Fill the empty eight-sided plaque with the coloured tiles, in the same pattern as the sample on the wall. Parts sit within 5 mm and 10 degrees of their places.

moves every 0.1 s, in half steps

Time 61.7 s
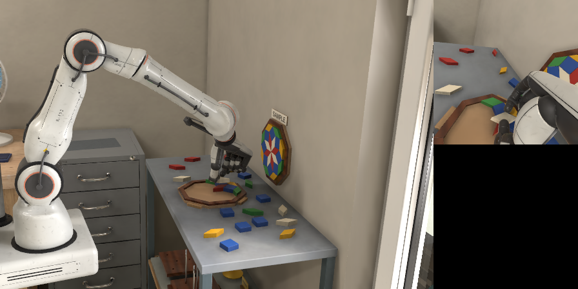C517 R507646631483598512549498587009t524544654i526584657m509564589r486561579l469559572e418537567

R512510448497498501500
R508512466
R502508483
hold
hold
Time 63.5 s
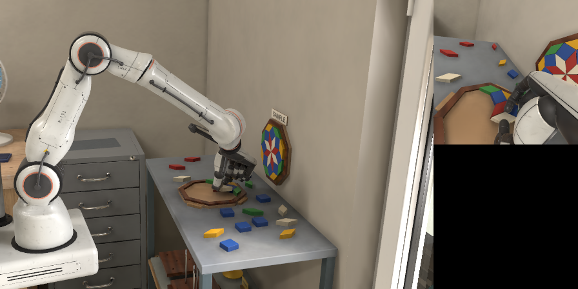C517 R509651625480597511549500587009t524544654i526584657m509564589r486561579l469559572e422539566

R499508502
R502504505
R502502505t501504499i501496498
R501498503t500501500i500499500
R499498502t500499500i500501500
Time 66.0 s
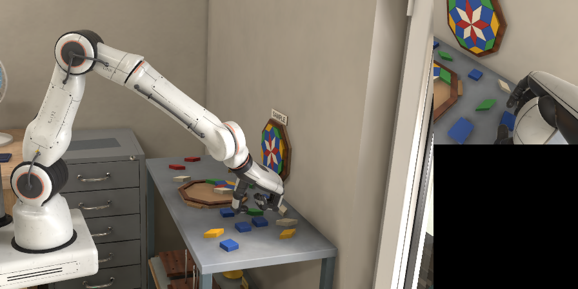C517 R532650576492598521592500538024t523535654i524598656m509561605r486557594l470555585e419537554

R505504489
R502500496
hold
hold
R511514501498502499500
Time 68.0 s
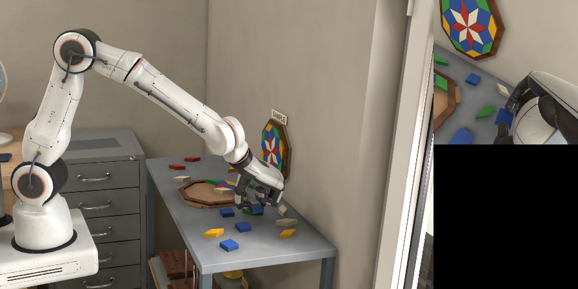C517 R532647582493598520594499534015t524539655i525590656m509561595r486557584l470557576e417537556

R457490579500504500500m500500496r500501496l500501497
R454496587500504500500m500501497r500501497l500501497
R452496586502504501500
R456498583502504501500m500502498r499502498l500501498
R456500581500504500500
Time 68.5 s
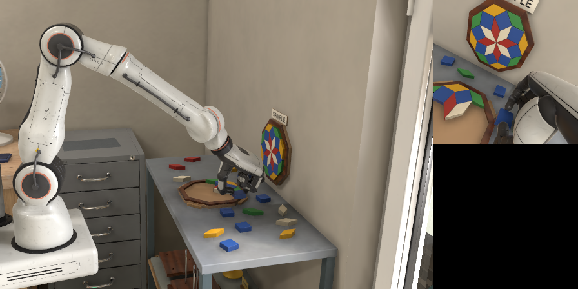C517 R520647605494598520596499530016t524539655i525590656m509563590r486559580l469559572e407534561

R459500576502504501500
R465502563m500501499r500502499
R476506544502502501500
R484508528
R492506512
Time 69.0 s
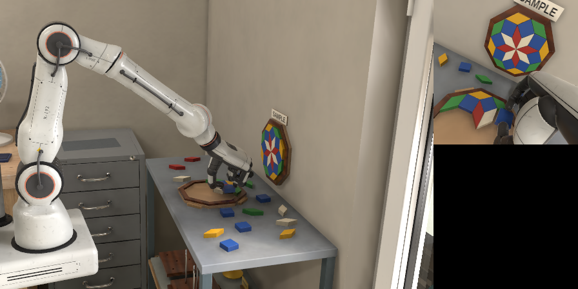C517 R514648618495598520596500527016t524539655i525590656m509564589r486561579l469559572e403533563

hold
hold
hold
hold
R501504498502498501500
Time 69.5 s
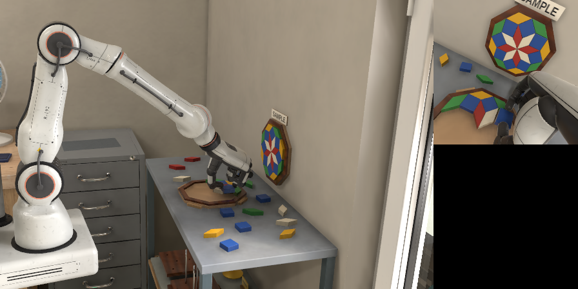C517 R514649618494598521596500528016t524539655i525590656m509564589r486561579l469559572e403533563

R502508496
R502510496
R500508500
R498510499
R500508500
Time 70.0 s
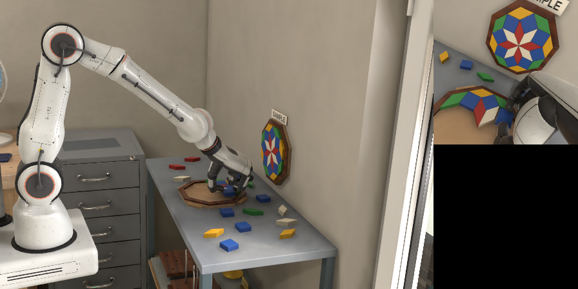C517 R514652618494597521596500529016t524539655i525590656m509564589r486561579l469559572e405533563

R505502504
R507500508
R505500507t500503499i500497499
R501496503t500499500i500501500
hold
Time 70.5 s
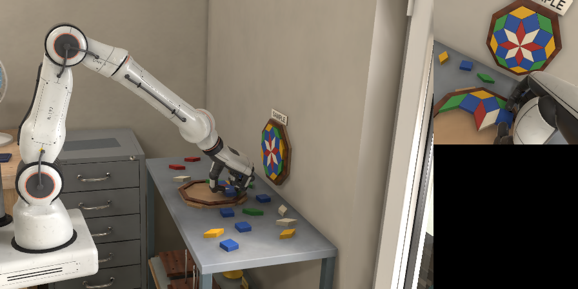C517 R515652620494597521596500529017t524539655i525590656m509564589r486561579l469559572e407534564

Rt500498500i500502500
Rt499497500i499506500m500499505r500499502l500499502
Rt500498500m500499508r500497509l501497508
Rm500499508r500499507l501498505
Rt500501500m500500508r500499503l502497505
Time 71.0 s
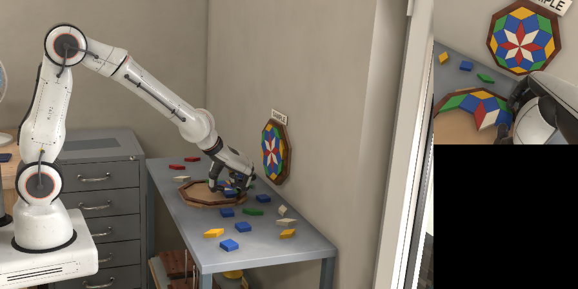C517 R515652620494597521596500528022t524536655i524596656m509563598r486559587l469557578e407534564

R503492493500502500500t500501500m499499508r500500503l501498504
R508482484500506500500t500502500i500499500m499499507r500498507l500499506
R519480465500512500500
R533486440500522500500t500504499i500497499m500500499r500499502l500501501
R545494420500528500500t500502500i500497500m500501500r500500501l501501501
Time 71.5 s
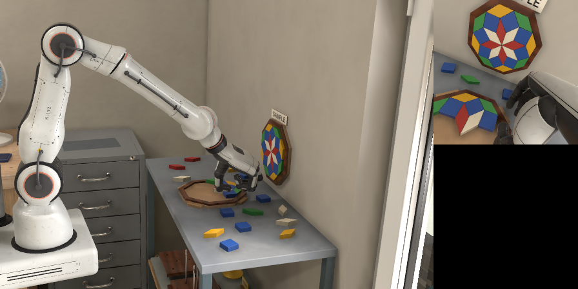C517 R521649610496597523599500516017t524540654i524595656m508561604r486557593l469555584e406534563

R551498413500532500500t500500499i500498500l501500500
R552500410498532499500t500502499i500497499m500500498r500501498l501500498
R556500407496534498500t500499500i500499500m500500501r500500501l501500500
R553500408497534501500t500501500i500497499m500500499r500500499l500500499
R553500408498534499500t500500501i500500501m500500502r500500501l500500502
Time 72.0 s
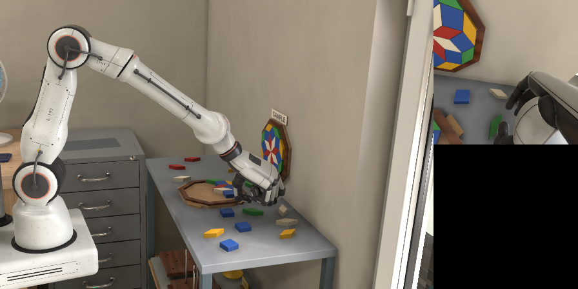C517 R536649586502597523599501485015t524540654i524592656m509562604r486557593l470555583e411535561

R551500409496532498500l500500501
R551500409496532498500
R550500415496532498500
R545502424496528500500
R537504438496522500500
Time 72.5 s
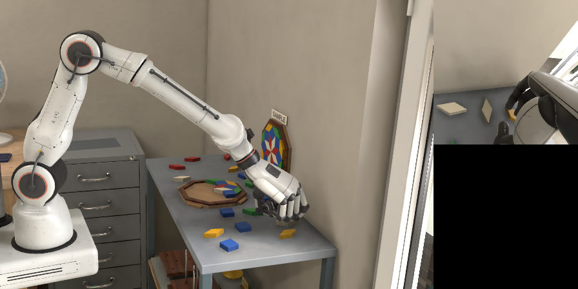C517 R549649564508598521591501459015t524541655i524593657m509561605r486557593l470555584e420538558

R523506458496516498500
R511504477
hold
R498500499498502499500
hold
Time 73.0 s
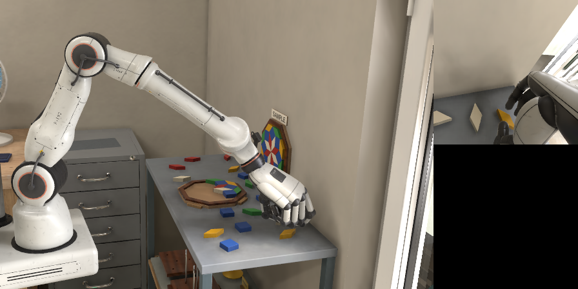C517 R552651560510598519589500454015t524541655i524593657m509561605r486557593l470555584e423539558

R498498499
hold
hold
R503508495
R510524485
R509528482
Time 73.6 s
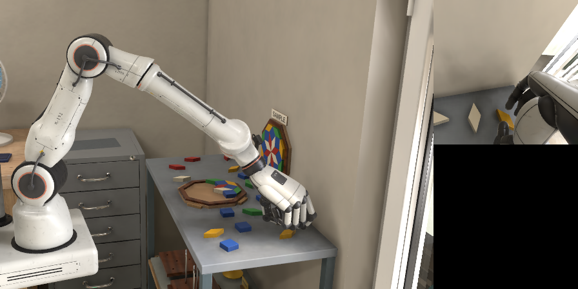C517 R553653558510598519589500454015t524541655i524593657m509561605r486557593l470555584e425540557

R503516490i500499500
R499506497t500506500i501493500
R498502499t500511500i501488500
Rt500511500i501489500
Rt500503500i500498499
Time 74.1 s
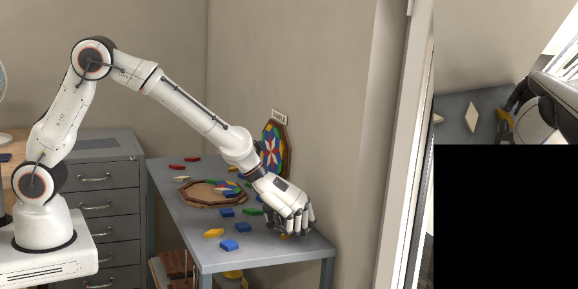C517 R554656557510598519589500454006t524547656i525586659m509561605r486557593l470555584e427541557

Rt501498498i501496497
Rt501500497i501494496m500500496r500500496l500501497
Rt501502497i501494497l501501496
R497488501t501506497i501494498m500500495r500500496
R496470503m500500495r500500496l501501496
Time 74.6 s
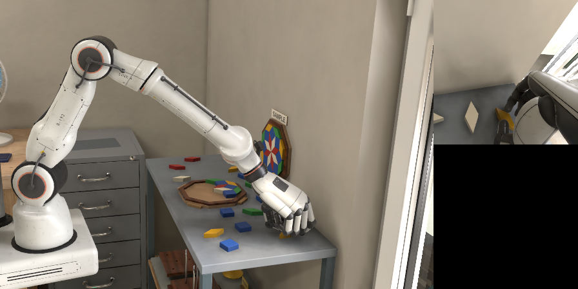C517 R553655557510598519589500454007t525544655i526584657m509561601r486557589l470556581e427541557

R484456519t500507498r500500496
R467454542m500500496r500501496l500501497
R449466564m500500496r499501496l500501497
R441484576m500500496r499501496l500501497
R438496583502502501500m500500496r499501496l500501497
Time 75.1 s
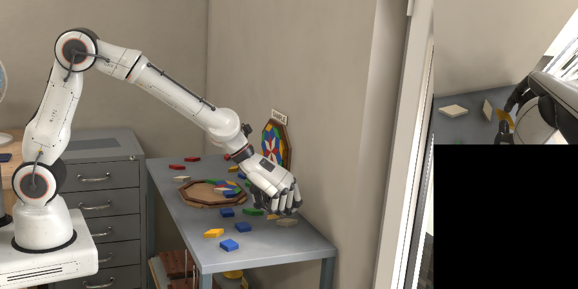C517 R544646569511598519588499453007t524545655i526584657m509562593r486558583l469558575e415536560

R438500583
R435500584m500501497r500502498l500501498
R435500584501500503500
R433500588m500502499r500502499
R437502585501500503500
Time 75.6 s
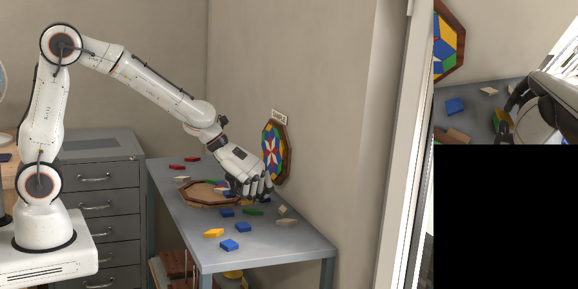C517 R527646592511598519588499452008t524545655i526584657m509563589r486560580l469560572e404533563

R439502581
R446504571
R457508557
R472512535501500503500
R485510517
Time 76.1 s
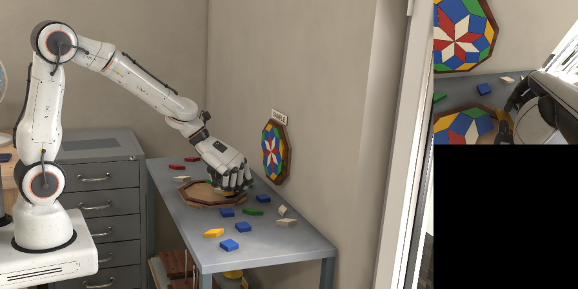C517 R515648609511598518587499451008t524545655i526584657m509564589r486561580l469560572e400533565

R495504506
R497500501
hold
R498500499502500501500
R501502498
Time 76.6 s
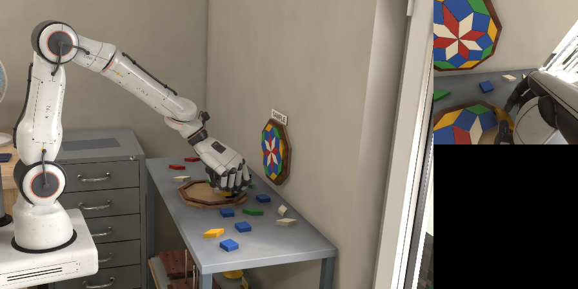C517 R514648610510598519587500451008t524545655i526584657m509564589r486561580l469560572e400533565

R501504498503502499500
R500506500
R498510499
R497510501
R498504504
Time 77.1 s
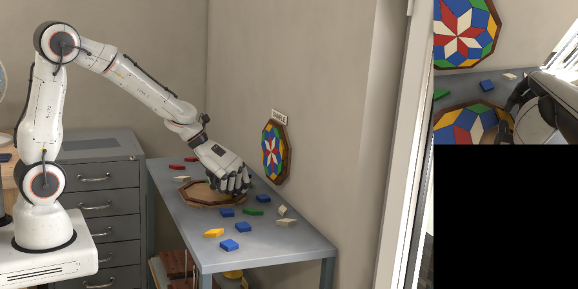C517 R514651610511597520587500450008t524545655i526584657m509564589r486561580l469560572e401533566

R497502505
R496506503
R498510499
R501508498
R503502499t501505498i501495498
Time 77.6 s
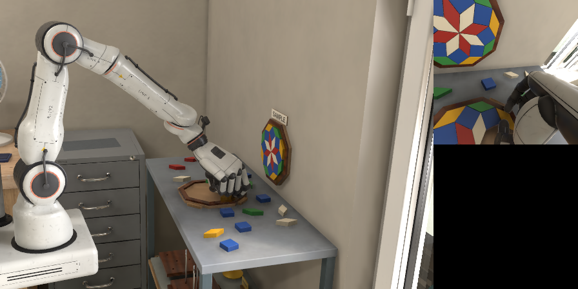C517 R514653611511597520587500450008t524545655i526584657m509564589r486561580l469560572e402533567

Rt500502499i500498499
R500496500t500499500i500501500
R500496500
Rt500498500i500502500
Rt500495500i499507500m500499505r500498503l500499502
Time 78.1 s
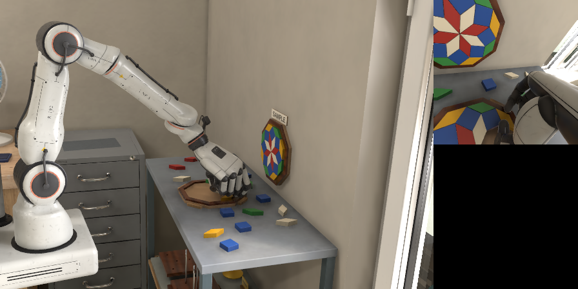C517 R515652612511597520587500450010t524544655i526585657m509564589r486561580l469560572e403533567

Rt500498500i499506499m500498510r500495505l501497507
Rm500498511r500498508l501498504
Rt500501500m500500508r500499506l501498506
R504488495t500501500m500500505l501499506
R515480492501502498500t500499500i500501500m500500503r500500503l501499506
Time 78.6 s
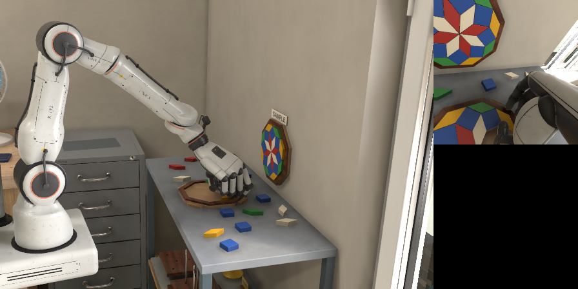C517 R515652611511597520587500451014t524542655i525592657m509562603r486557589l469556581e402533566

R536480484504504497500t500497500i500503500m500500502r500500503l500500503
R560486478505506498500m500500502r500500503l500500501
R577494470506506496500i499502500r500500503
R585498468507508495500
R586498464507508495500
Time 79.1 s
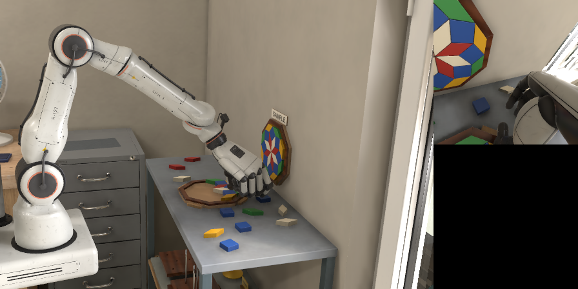C517 R532649605514596524584501446018t524539655i524595657m509561606r486557593l469556584e411535568

R585498466505508494500
R577500469506508492500
R563502475505508494500
R544502481503506495500
R530506488502504496500
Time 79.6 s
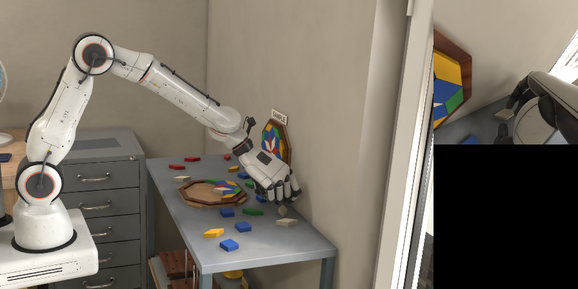C517 R551650598519594528581501441018t524539655i524595657m509561606r486557594l469556584e423540569

R514504494502502496500
hold
hold
hold
R507514490
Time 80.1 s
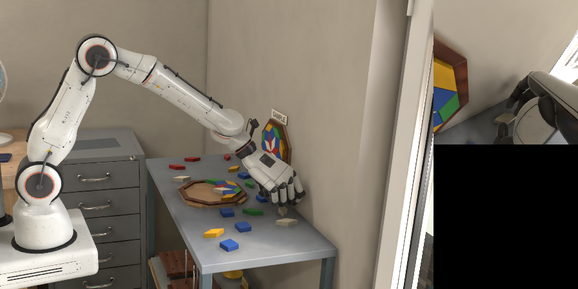C517 R553650598520594528581500441018t524539655i524595657m509561606r486557594l469556584e424540569

R512528484
R509528486500502500500
R502514496
hold
hold
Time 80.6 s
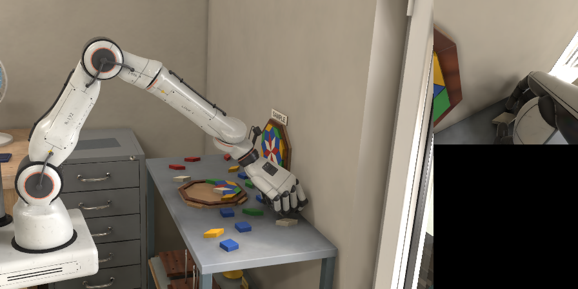C517 R555656596520594528580500440018t524539655i524595657m509561606r486557594l469556584e428542569

hold
Rt500504500i500497500
Rt500510500i501491500
Rt500512500i501488500
Ri501489500
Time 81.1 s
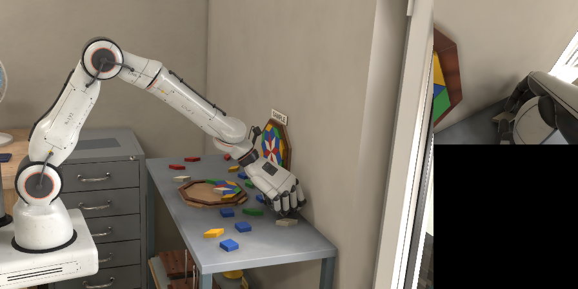C517 R555656596521594528580500440006t524547656i525587658m509561605r486557594l469556584e428542569

Rt500495499i500499499
Rt501497498i501497497m500500499r500500499l501500499
R498500499t501500497i501496496m500500495r500500496l501501496
Rt501505498i501493498r500500496
Rm500500495r500500496l501501496
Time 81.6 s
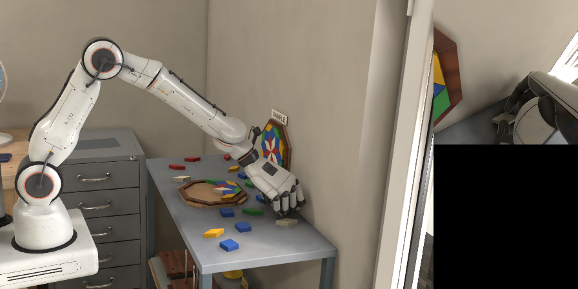C517 R555656596521594528580500440008t525544654i525584656m509561601r486557590l470557580e428542569

Rm500500495r500500496l501501497
Rt500506498r500501496l500501497
Rm500500496r500501496l500501497
Rm500500496r500501496l500501497
hold
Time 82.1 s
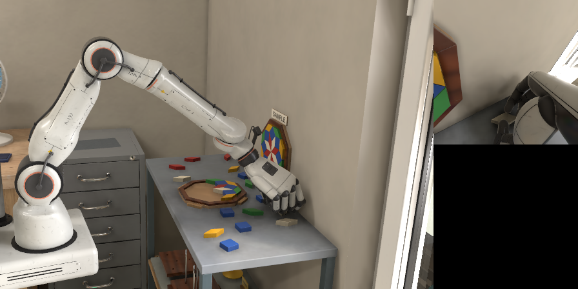C517 R555656595521594528580500440008t525544655i525584657m509562593r486558583l470559575e428542569

Rm500501496r499501497l500501497
R498496499
R496482498m500501497r499502498
R492466503
R471454519500498500500
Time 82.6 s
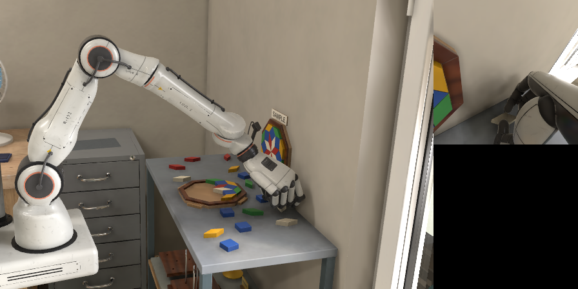C517 R554651596521594528580500440008t524544655i525584657m509563589r486560580l469560573e426541569

R447456537m500501500r500502499l500500499
R429472550500498500500
R419492557500496500500
R412500562
R410500561502496501500
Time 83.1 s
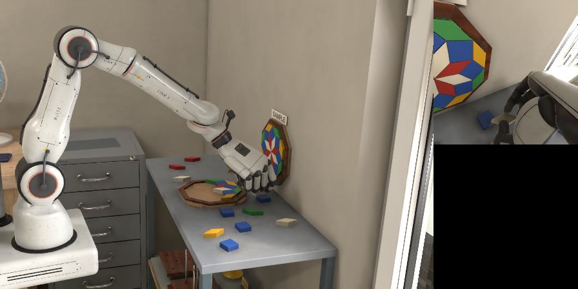C517 R534646611521594528581499442009t524544655i525584657m509564589r486561579l469560572e412536569

R413500560501496503500
R414500558501496503500
R413500560501496503500
R414502558501496503500
R419504557
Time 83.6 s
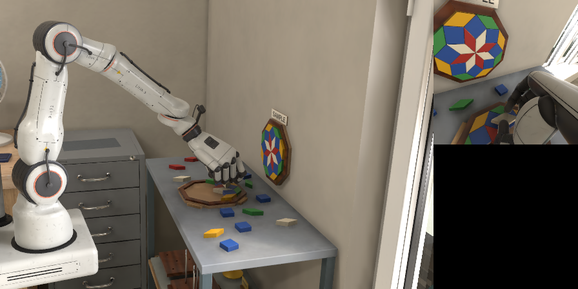C517 R511646627521593529583499444009t524544655i525584657m509564589r486561579l469560572e401533568

R433506547501496503500
R453510533
R468512520
R485508508
R495502502501498503500
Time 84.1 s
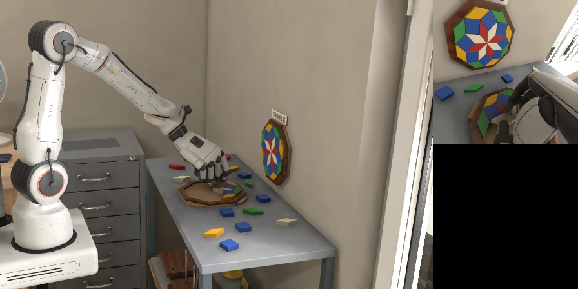C517 R502648634520594529583500445009t524544655i525584657m509564589r486561579l469560572e398533569

hold
hold
hold
R501500498499498497500
R501504498500498496500
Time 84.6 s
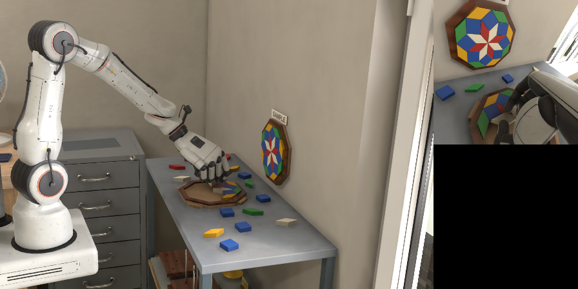C517 R502649634520594529584499446009t524544655i525584657m509564589r486561579l469560572e398533568

R498510499
R498510499
R499510497
R501510498498500499500
R504508500
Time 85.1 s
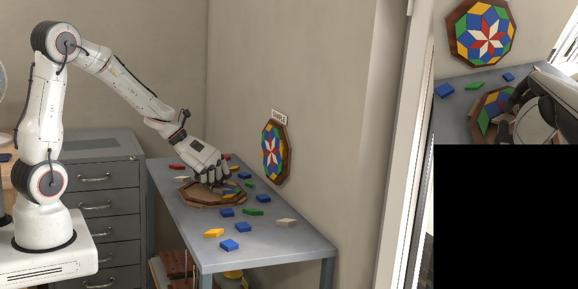C517 R502652634521594529584498446009t524544655i525584657m509564589r486561579l469560572e399533570

R508504502t500505498
Rt500502499i500498499
R503498499t500499500i500501500
hold
Rt500498500i500502500
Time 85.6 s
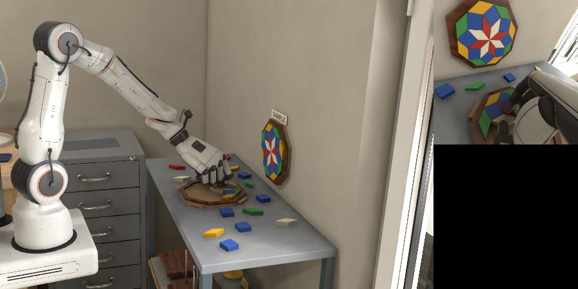C517 R503652635521594529584498446010t524543655i525585657m509564589r486561579l469560572e400533571

Rt500496500i499507500m500499505r500498503l501498503
Rt500498500i499506500m500499508r500496505l500498505
Rt500501500m500500508r500497509l501497508
Rm500500508r500500506
R503490504500502500500m500499507r500500504l501500504
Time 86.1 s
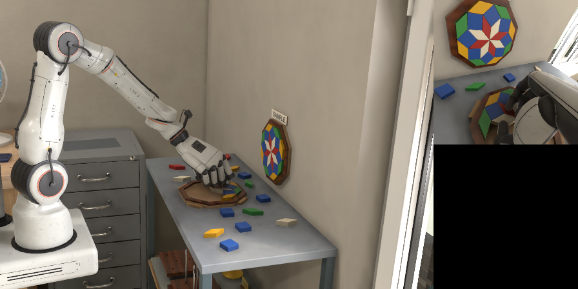C517 R503652635521594529584498446013t524542655i524591657m509562601r486558589l469556581e401533571

R509480513500504500500t500499500r500500503l501500502
R521480535502508501500t499494500i499506500m500500503r500500503l501500502
R536488555502512501500t499493500i499507499r500500503l500500502
R548494574499516502500r500500503l500500502
R552498581499518502500r500499502
